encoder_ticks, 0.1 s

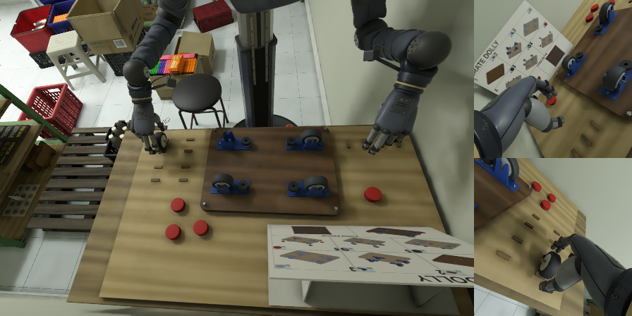R joints -40 13 39 124 36 -59 -6, 264 -459 903, 0 0 -100, 95 -30 0, 77, tips 15 1 125, 24 93 126, 6 93 125, -10 40 66, -21 39 60. L joints 20 12 -13 105 33 -87 -21, 526 129 993, 0 0 -100, -73 69 0, 46, tips 16 -16 124, 24 -77 126, 6 -78 126, -10 -40 66, -21 -39 60. Torso joints 842. Camera 801 -253 1548, -51 4 -86, 25 96 -11
1597,2193,2493,3454,2460,1382,1977,77,15,1,125,24,93,126,6,93,125,-10,40,66,-21,39,60,2271,2188,1903,3247,2429,1058,1805,46,16,-16,124,24,-77,126,6,-78,126,-10,-40,66,-21,-39,60,842

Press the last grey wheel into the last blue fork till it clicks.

1597,2193,2493,3454,2460,1382,1977,69,15,4,125,24,89,126,6,88,125,-10,40,66,-21,39,60,2271,2188,1903,3247,2429,1057,1805,46,16,-16,124,25,-78,125,6,-78,126,-10,-41,66,-21,-39,60,842
